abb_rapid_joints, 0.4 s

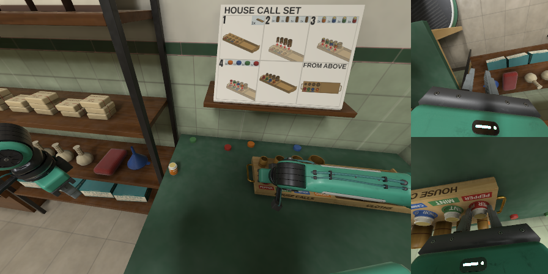R joints 61 69 -83 136 34 -79 87, 484 -312 874, 54 -12 -83, 24 97 1, 37. L joints 111 76 -107 132 90 -84 19, 439 339 1000, 13 -1 -99, 59 81 7, 24. Torso joints 615. Base. Head -8 40. Camera 138 -12 1416, 76 -11 -64, -14 -99 0
T_ROB_R: MoveAbsJ [60.7,69.3,-82.9,136.0,34.2,-79.1,86.6], vmax, fine, tool0;
T_ROB_R: g_MoveTo 36.9;
T_ROB_L: MoveAbsJ [110.7,76.1,-106.8,131.9,89.9,-84.2,19.3], vmax, fine, tool0;
T_ROB_L: g_MoveTo 23.8;
Set_torso [615.1];
Set_base [0.0,0.0,0.0];
Set_head [-8.0,40.0];

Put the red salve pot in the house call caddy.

T_ROB_R: MoveAbsJ [60.6,69.3,-82.9,136.2,34.2,-79.2,86.7], vmax, fine, tool0;
T_ROB_R: g_MoveTo 46.9;
